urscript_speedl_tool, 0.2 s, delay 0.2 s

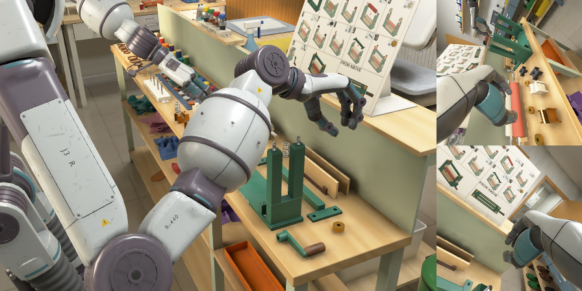R 255 429 890, 41 91 6, 84 -41 35, 17, tips 22 39 152, 30 75 154, 6 78 154. L -88 545 1380, 48 82 30, -65 10 75, 46, tips 21 -25 153, 30 -91 154, 6 -91 155. Base. Camera 672, -2 47 88, 100 4 0

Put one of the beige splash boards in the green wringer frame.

speedl(in_tool([0.160, -0.037, 0.076, 0.00, 0.00, 0.00]), a=5) # right
rq_move(208) # right
set_thumb([-0.003, -0.048, 0.014]) # right
set_index([0.000, 0.034, 0.011]) # right
set_middle([0.000, 0.019, 0.013]) # right
speedl(in_tool([0.050, 0.202, 0.039, 0.15, -0.14, 0.37]), a=5) # left
rq_move(155) # left
set_thumb([0.000, 0.000, 0.000]) # left
set_index([0.000, 0.000, 0.000]) # left
set_middle([0.000, 0.000, 0.000]) # left
set_base([0.000, 0.000, 0.00])
